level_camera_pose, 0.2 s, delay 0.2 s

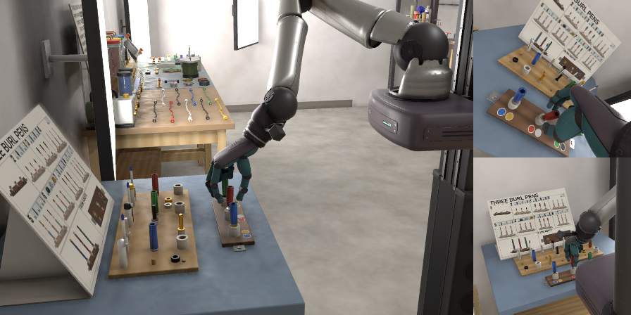R -23 445 1045, -3 100 -2, -99 -3 -14, 29, tips 15 25 124, 24 69 125, 6 69 125, -10 41 62, -22 40 55. Base. Camera 514, 0 32 95, 100 1 0
R494611511497600498401497486029t500500500i500500500m500500500r500500500l500500500 B500500500

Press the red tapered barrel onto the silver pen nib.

R495604511497600498401497486028m500499500r500500504l501499505
